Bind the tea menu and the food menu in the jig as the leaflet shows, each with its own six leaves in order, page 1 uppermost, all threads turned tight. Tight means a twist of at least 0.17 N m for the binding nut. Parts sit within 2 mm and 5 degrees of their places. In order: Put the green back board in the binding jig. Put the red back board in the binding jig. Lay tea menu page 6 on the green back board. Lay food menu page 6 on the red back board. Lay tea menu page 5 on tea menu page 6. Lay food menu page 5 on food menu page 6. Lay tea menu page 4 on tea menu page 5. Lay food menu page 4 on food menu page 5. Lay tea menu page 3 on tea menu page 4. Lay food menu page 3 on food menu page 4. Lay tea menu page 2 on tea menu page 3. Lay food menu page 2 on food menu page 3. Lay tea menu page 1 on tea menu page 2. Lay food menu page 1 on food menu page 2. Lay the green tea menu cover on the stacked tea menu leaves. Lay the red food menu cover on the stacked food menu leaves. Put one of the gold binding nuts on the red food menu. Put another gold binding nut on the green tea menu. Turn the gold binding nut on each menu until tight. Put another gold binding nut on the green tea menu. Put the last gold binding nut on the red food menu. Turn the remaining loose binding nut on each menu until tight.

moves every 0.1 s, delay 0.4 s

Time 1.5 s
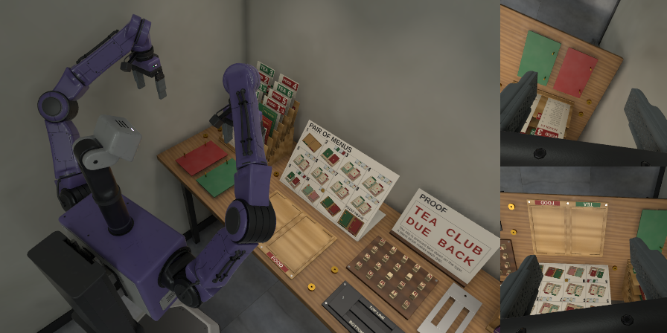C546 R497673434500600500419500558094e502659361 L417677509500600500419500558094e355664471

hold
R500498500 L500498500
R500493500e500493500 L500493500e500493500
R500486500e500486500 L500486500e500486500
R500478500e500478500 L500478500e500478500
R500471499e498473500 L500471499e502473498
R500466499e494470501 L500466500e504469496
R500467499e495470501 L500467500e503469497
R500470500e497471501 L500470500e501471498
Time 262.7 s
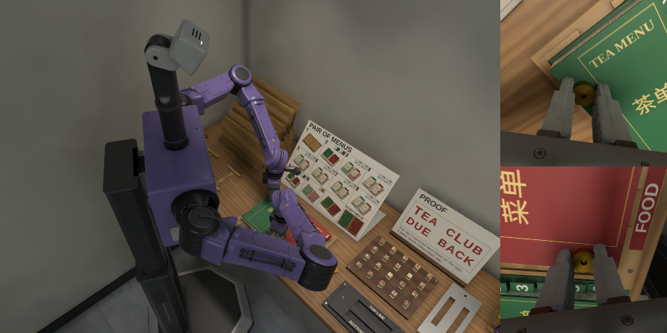C546 R530785432500600500440500420024e540699355 L525786482500600500483500401023e490688545

hold
L500500500
hold
hold
R500500500500523500500 L500500500500524500500
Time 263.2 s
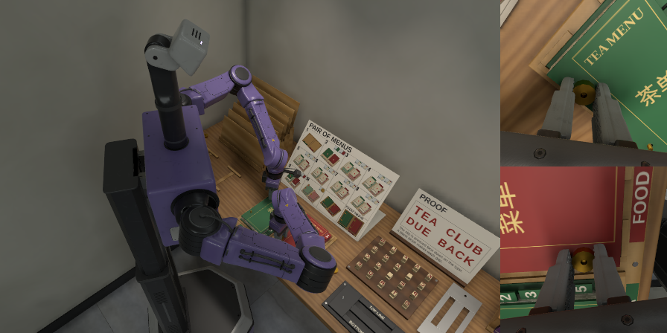C546 R530785432500600500433500426024e540699354 L525786482500600500474500404023e490688545

R500500500500547500500 L500500500500547500500e498502502
R500500500500567500500 L500500500500567500500
R501501499500569500500 L500500500500569500500e498505501
R501501500500551500500 L500500500500552500500
R501501500500529500500
hold
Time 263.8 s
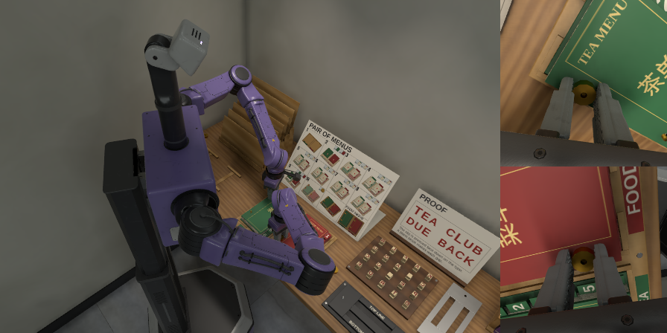C546 R530785432500600500415500448025e539701354 L525786482500600500448500415025e490688545

R501500500
hold
hold
hold
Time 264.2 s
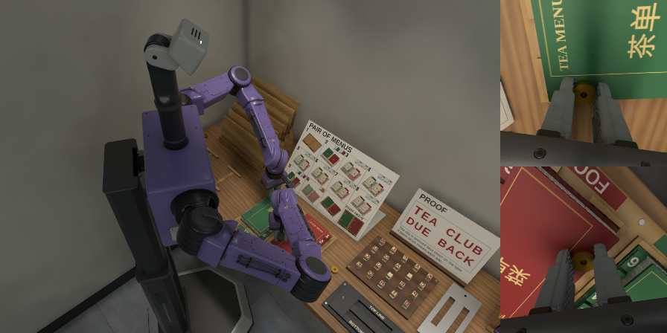C546 R530785432500600500400500499024e537706352 L525786483500600500411500454024e489689545

R501500500500500500514 L500500500500501500515
hold
hold
hold
hold
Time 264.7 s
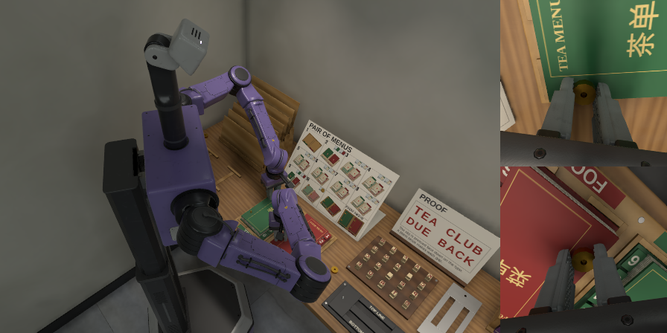C546 R530785432500600500400500500024e537707352 L525786483500600500411500455023e489689545

hold
R501498499 L500500500500496500500
R506484495500502500500 L500500500500477500500
R515470488500503500500 L500500500500454500500e500500500
R530466479499506501500 L500499499500437500500
R544473471498509501500 L500499500500429500500e501499499
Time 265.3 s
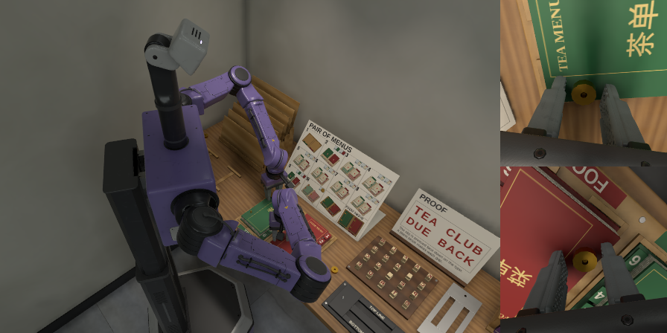C546 R530785432500600500400500500038e537706352 L525786483500600500411500455038e489689546

R555485467498511501500 L500500499500426500500
R561494466499512501500 L500500500500425500500e501499499
R564501467499512500500 L500500500500425500500
R564508468500512500500 L500497502500429499500e499496501
